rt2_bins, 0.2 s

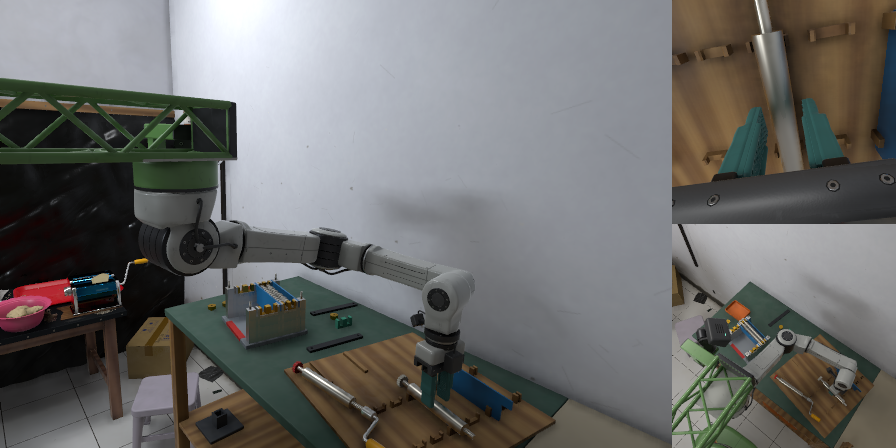R 696 -350 51, 0 0 -100, 97 -24 0, 35. Base. Camera -3 -701 569, 72 67 -21, 69 -73 4

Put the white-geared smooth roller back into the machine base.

0 128 128 117 128 128 128 160 128 128 128
